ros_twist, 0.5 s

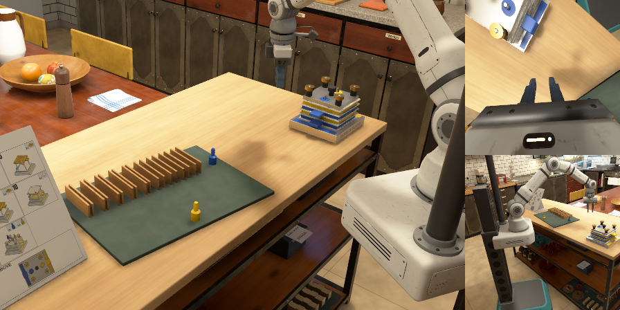R 680 102 187, 3 -6 -100, -93 37 -5, 26. Base. Camera -692 854 775, 80 -36 -48, -38 -92 5

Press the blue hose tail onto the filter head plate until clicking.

twist: {linear: {x: -0.084, y: 0.206, z: -0.052}, angular: {x: 0.03, y: 0.02, z: 0.67}}
gripper: {position: 0.026}
cmd_vel: {linear: {x: 0.000, y: 0.000}, angular: {z: 0.000}}
